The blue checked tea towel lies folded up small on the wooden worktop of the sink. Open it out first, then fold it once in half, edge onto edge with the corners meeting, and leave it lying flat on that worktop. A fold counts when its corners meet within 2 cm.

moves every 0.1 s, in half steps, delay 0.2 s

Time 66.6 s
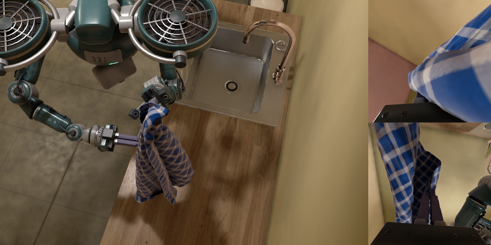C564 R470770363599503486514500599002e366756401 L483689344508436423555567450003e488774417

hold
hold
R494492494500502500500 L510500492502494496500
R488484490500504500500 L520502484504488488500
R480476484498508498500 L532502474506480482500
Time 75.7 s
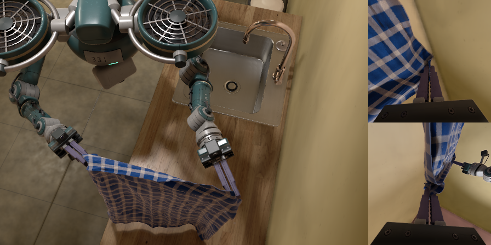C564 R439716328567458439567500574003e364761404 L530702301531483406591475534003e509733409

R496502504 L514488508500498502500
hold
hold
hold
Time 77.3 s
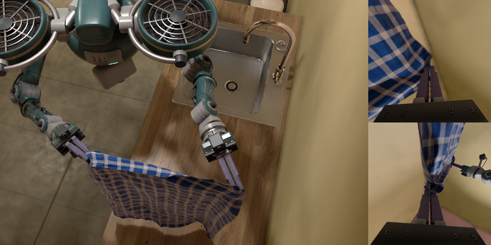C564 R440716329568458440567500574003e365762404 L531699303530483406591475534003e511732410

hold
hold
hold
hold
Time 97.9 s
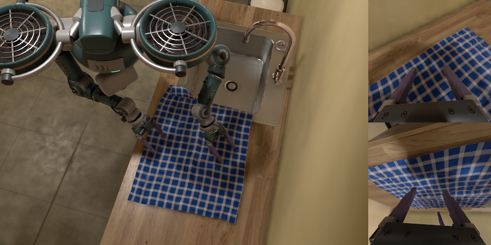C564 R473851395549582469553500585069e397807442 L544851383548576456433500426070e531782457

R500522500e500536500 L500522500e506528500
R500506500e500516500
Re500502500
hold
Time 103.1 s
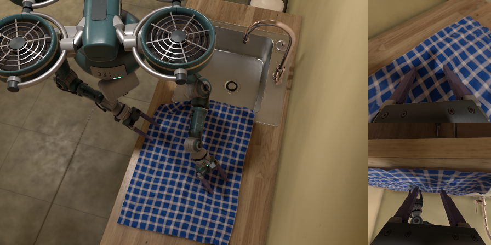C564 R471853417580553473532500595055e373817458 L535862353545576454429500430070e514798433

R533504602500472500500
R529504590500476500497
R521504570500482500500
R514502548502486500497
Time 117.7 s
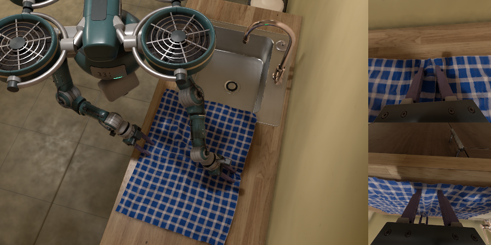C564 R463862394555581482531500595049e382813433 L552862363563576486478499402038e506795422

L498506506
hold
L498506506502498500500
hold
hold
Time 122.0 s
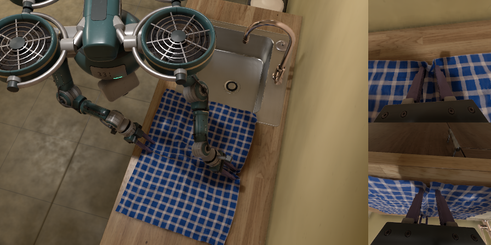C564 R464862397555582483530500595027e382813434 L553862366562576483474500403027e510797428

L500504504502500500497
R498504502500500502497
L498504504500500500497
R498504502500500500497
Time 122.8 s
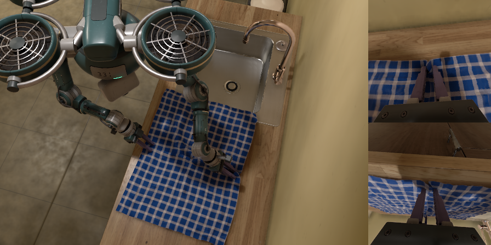C564 R464862397555581482530501595016e382813434 L553862366562576483474500404016e511797428

R498504502500500502500 L498504502502500500497
R498504504500500502497 L498504504
L498504504500500500497
R498504504502500500497
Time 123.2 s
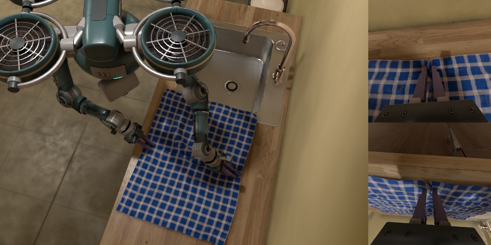C564 R464862397555582482530501595011e382813434 L553862366562576483474500403011e510797428

L500506504500500500497
R498504502500500500497
hold
hold
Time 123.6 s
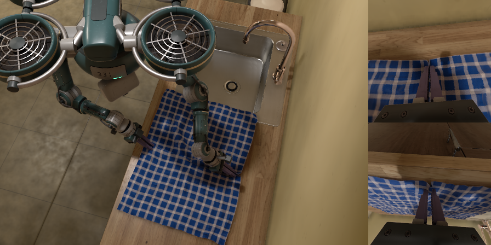C564 R464862397555581483530500595004e382813434 L553862366562576483474500404003e510797428

hold
L500506504502498502507
hold
hold
hold
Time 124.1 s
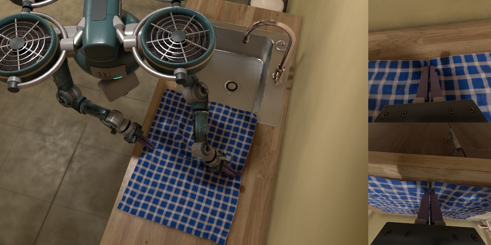C564 R464862397555581482530501595002e382813434 L553862366562577484474500403003e510796427

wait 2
R498506502502500502540
R498506502502500502540
R498504504500500502540
R498504504500500500540
R498504504500500500537
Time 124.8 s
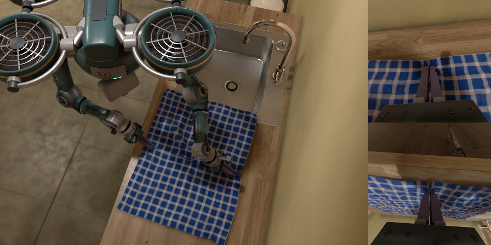C564 R464862397555582482530500595009e382813434 L553862366562577484474500403003e510796427

hold
hold
hold
hold
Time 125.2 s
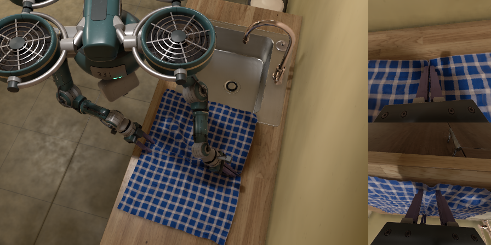C564 R464862397555581482530500595040e382813434 L553862366562577484474500403003e510796427

hold
hold
hold
R498496502500500502500
R498486502
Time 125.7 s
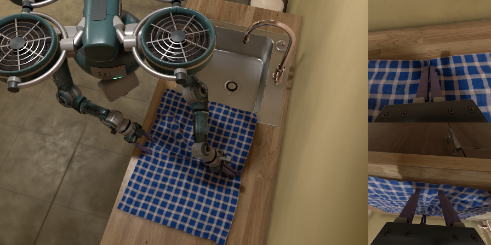C564 R464862397555581482530500595046e382813434 L553862366562577484474500403003e510796427

R498478502498500502500
R498480500
R498488500498500500500
R500496500
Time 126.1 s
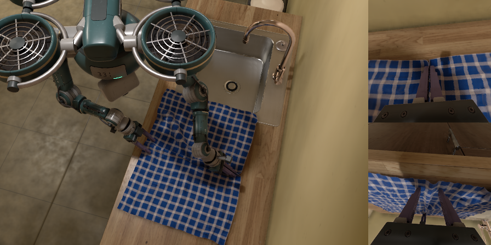C564 R464859397554582481530502595046e382813434 L553862366562577483474500403003e510796427

R500500502
hold
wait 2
R502500508500500500513
R506500516
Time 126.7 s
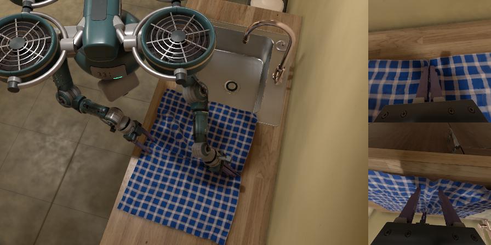C564 R464858397555582481530502595046e382813434 L553862366562577483474500403003e510796427

R508502522
R506506520
R504512514
R502516508
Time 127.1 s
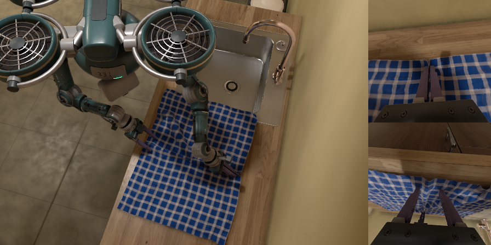C564 R465859400555582481530502595059e383814436 L553862366562577483474500403003e510796427

R500520504
R498520502
hold
hold
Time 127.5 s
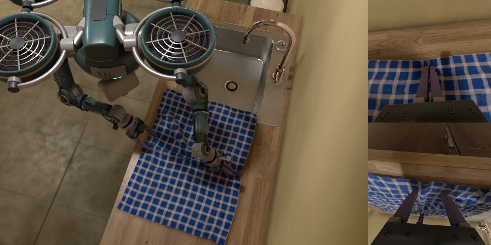C564 R466862401555581481530502595059e383814437 L553862366562577483474500403003e510796427

R498506500500500502500
hold
hold
R498504500500500502497
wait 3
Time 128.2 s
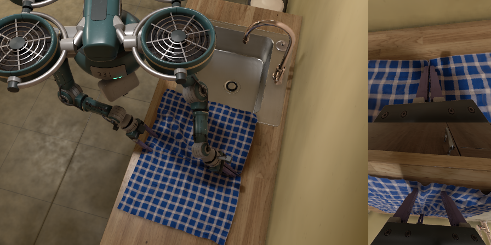C564 R466862401555582482530502595058e383814436 L553862366562577483474500403003e510796427

R496504500498500502497
hold
R496506502500500500497
hold
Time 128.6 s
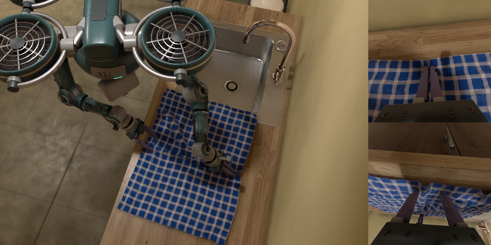C564 R466862401555582481530502596051e383814436 L553862366562577483474500403003e510796427

R496504500500502502497
hold
R496504500498500502497
hold
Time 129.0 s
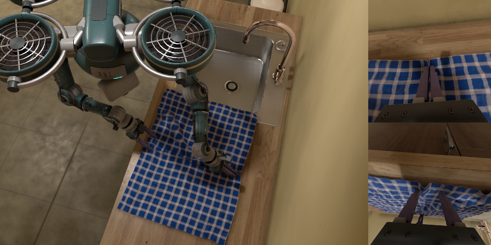C564 R466862401555582481530502595048e383814436 L553862366562577483474500403003e510796427

R496504500500500502497
hold
R498504500500500502497
hold
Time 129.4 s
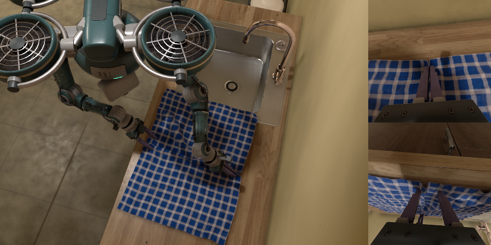C564 R466862401555582481530502595042e383814436 L553862366562577483474500403003e510796427

R498504500500500500497
hold
R496504500500500502497
hold
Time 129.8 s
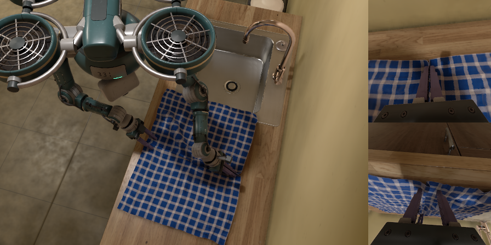C564 R466862401555581481530502595033e383814436 L553862366562577483474500403003e510796427

R496504500500500502497
hold
R496504502500502500497
hold
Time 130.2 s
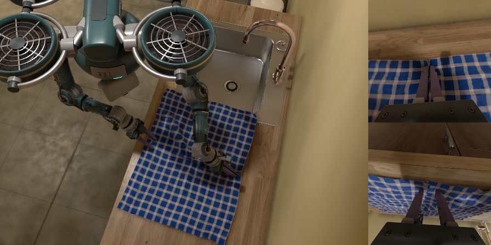C564 R466862401555582482529502596028e383814436 L553862366562577483474500403003e510796427

R496504502500500502497
hold
R498504500500500502497
hold
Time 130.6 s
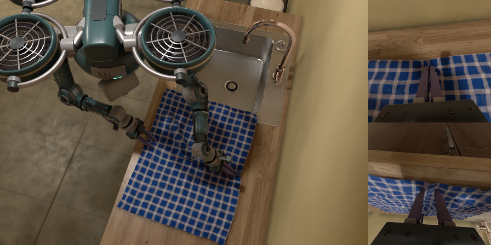C564 R466862401555582481530502595022e383814436 L553862366562577483474500403003e510796427

R498504500500500502497
hold
R496504500500500500497
hold
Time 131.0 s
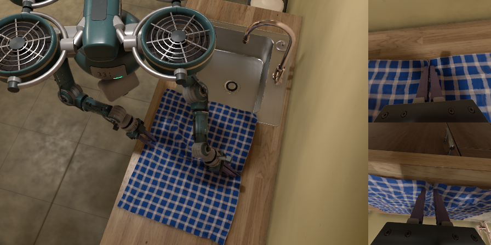C564 R466862401555582481530502595016e383814436 L553862366562577483474500403003e510796427

R496504502500500502497
R498504502500500502500
R498504502500500502497
hold
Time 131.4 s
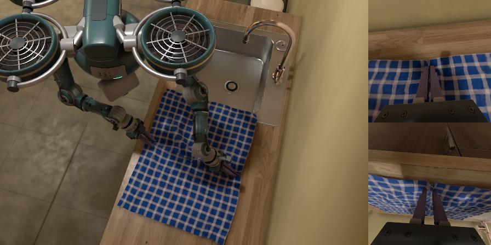C564 R466862401555582481530502596013e383814436 L553862366562577483474500403003e510796427

R496504500500502500497
hold
R496504500500500502497
hold
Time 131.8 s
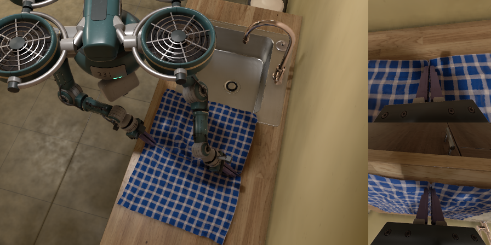C564 R466862401555581481530502595005e383814437 L553862366562577483474500403003e510796427

hold
hold
hold
R498504502502500500507
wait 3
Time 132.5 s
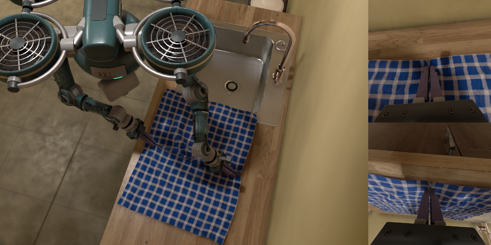C564 R466862401555581481530502596003e383814436 L553862366562577484474500403003e510796427

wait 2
R496494500498500498500 L500494502498500500500
R496480498498496494500 L498482500496502498500
R498462494498494490500 L500464496494502494500
R498450490496492486500 L500450494492502494500
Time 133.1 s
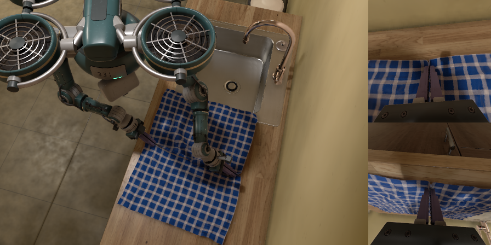C564 R465862401556581481529502596003e382814436 L553861366562576483474499403003e512797429

R496438490496490482500 L500436492490504492500
R496426488496488480500 L498426490488504490500
R496412482496488478500e472488480 L498414484484504490500
R494404480496488478500e476486478 L498404482482506490500
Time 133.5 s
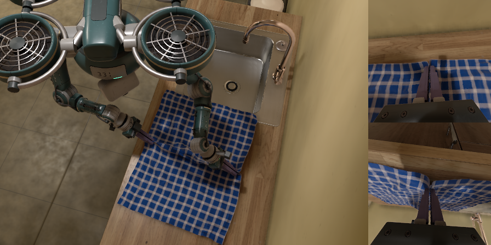C564 R465849399566573483523502597003e376813433 L552848364566571476471494404003e517795433

R492398476496494478500 L498398480480508490500
R490396468496500480500 L496396474478508488500
R488398460498506480500 L496400466478506490500
R486400452498510480500 L494402458478506490500
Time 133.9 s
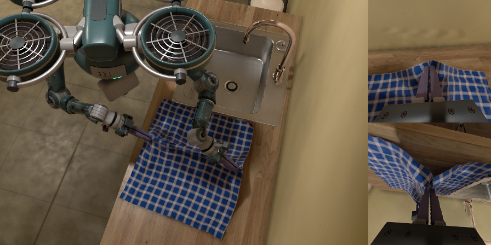C564 R463831395576563485518502598003e371810429 L552831361569564465466485407003e523791436

R485404448498512480500 L494404454478508490500
R483406446496512482500 L492404454480508490500
R483406442496510482500 L492406452482506490500
R481408440496506482500 L489408450484504488500
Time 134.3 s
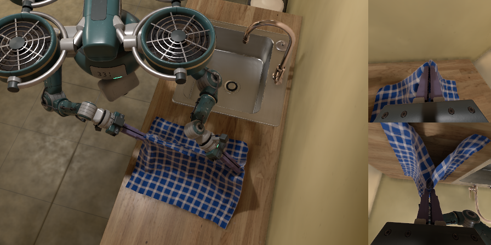C564 R461811385582552479525500597003e370806423 L550811353571553453461473412003e524787433

R479412436494504480500 L489412448486502486500
R477416434494502480500 L489416444486502484500
R477426432494502482500 L487428442488502486500
R479440434496502484500 L487440444490502486500
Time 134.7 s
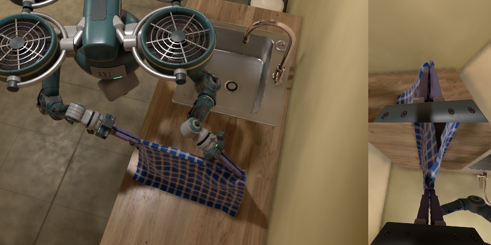C564 R457793373587541474529500596003e369800416 L548793343573542446456468416003e520783425

R479452438496502486500 L487450448490500488500
R481460444496500488500 L490460456492500490500
R486470456496500492500 L492470464494500492500
R488478466498500494500 L496478472496500492500
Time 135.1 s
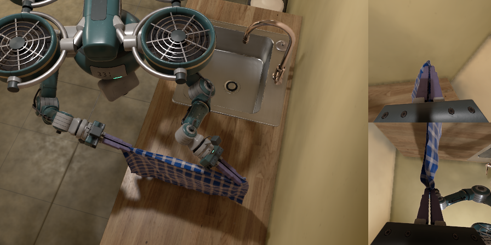C564 R453780359591530472529500596003e369795410 L545780331576531443453466419003e513779416

R492486476498502496500 L498484480496500494500
R494490484 L500490486
R496498492500500498500
hold
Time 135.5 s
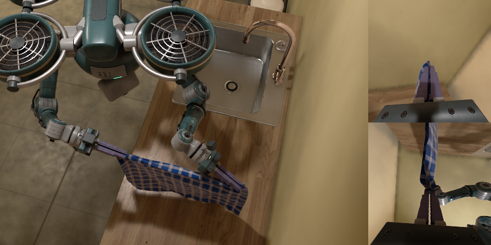C564 R451776354592526472529500596003e370792408 L544776327577527442452466419003e510776413

R498502500500500500500
hold
hold
hold
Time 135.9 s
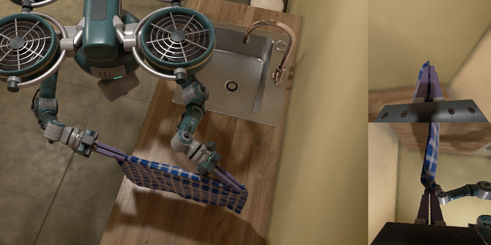C564 R451776353593525472529500596003e370792408 L544776326577526442451466420003e510776413

hold
R498504500
hold
hold
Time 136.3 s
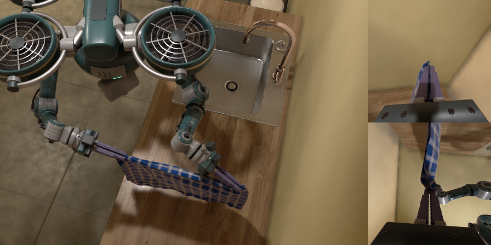C564 R451776353593525472529500596003e370792408 L544776326577526442451466420003e510776413

hold
hold
hold
hold
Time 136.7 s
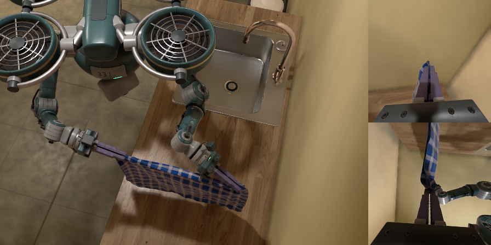C564 R451776353593525472529500596003e370792408 L544776326577526442451466420003e510776413

hold
hold
hold
hold
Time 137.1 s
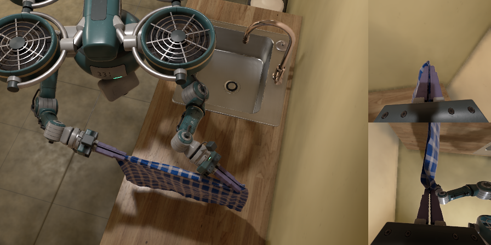C564 R451776353593525472529500596003e370792408 L544776326577526442451466420003e510776413

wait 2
Re488496500
Re472486496
Re460476494
Re458470494
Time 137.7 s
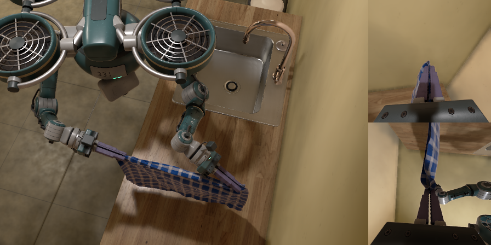C564 R451776353593525472529500596003e368791408 L544776326577526442451466420003e510776413

Re460466494
R500510506e468478498 L504508504
R500520510e480496506 L506520510
R504536520 L508536520
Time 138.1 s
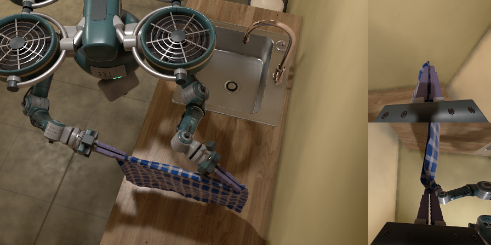C564 R451776353593525472529500596003e361785406 L544776326577526442451466420003e510776413

R506554530 L512552528
R510574540 L516570538
R513586550 L518584548
R515594558 L521592558
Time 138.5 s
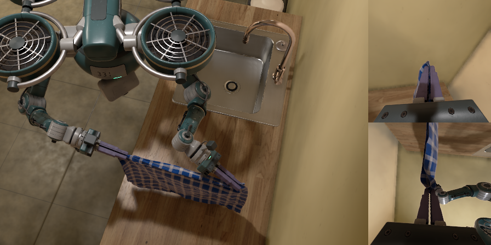C564 R453785358593525472529500596003e359790410 L546785331577526442451466420003e513782418

R517598564 L521596564
R519596570 L525596570
R521590576 L527590574502500502500
R521584580498500504500 L527582576504500510500
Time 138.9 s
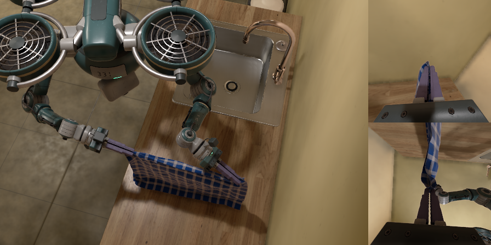C564 R456803369593525472529500596003e358799420 L549803343577526442451466420003e520790431

R521576578492500508500 L525574576506502520500
R521570576488500514500 L525570572506504528500
R521568572484502516500 L525566570506508534500
R519566572482502518500 L525566568506508538500
